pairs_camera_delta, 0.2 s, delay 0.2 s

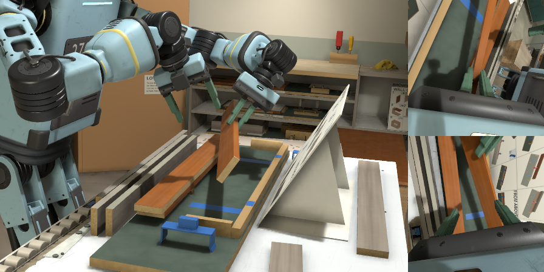R -14 -60 1334, 38 81 45, 92 -32 -21, 82. L 78 -32 1482, -56 82 -13, -82 -57 -9, 15. Base. Camera 494, 5 -97 -25

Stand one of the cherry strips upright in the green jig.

R: position x=-9 y=-9 z=-58 rotation rx=-1.4 ry=+4.7 rz=+13.1 grip=+28 | L: position x=+33 y=+2 z=-9 rotation rx=-1.3 ry=+9.8 rz=-13.5 grip=-15 | base forward=+0 left=+0 turn_left=+0.0
